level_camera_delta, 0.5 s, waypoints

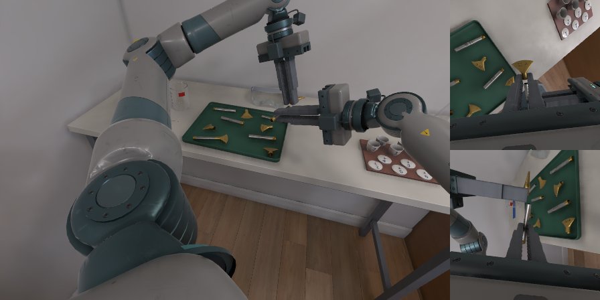R 149 319 512, -69 38 62, 28 92 -26, 10. L 188 305 573, 28 93 -25, 68 -38 -62, 12. Camera 469, 0 65 76, 100 0 0

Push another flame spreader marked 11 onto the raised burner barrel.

R507494512500500501490 L500500500500500500488
